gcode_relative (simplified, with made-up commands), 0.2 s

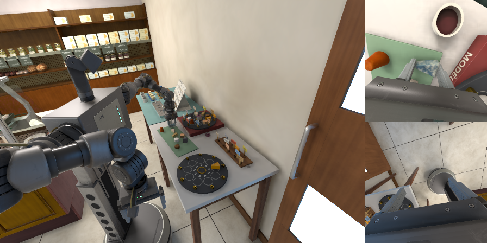R 410 -360 1142, 0 0 -100, -88 -47 0, 110. L 275 606 886, 0 0 -100, 79 61 0, 52. Base. Camera 628 -663 1667, -17 85 -50, 99 14 -9

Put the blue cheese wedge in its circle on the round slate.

T2 G91 G1 X1.3 Y-1.8 Z18.2 A0.0 B0.0 C-0.5 S49.8
